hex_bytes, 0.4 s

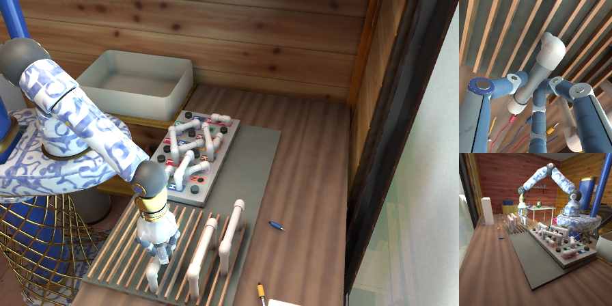R -159 826 587, 1 100 0, 96 -1 -26, 11, tips 0 -19 146, 5 9 143, -6 9 142. Base. Camera 920, 0 65 76, 100 -1 0

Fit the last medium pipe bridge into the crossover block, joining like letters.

93B7C850E8187FA724EDF8007F380D80D80180E7F480080E800800800
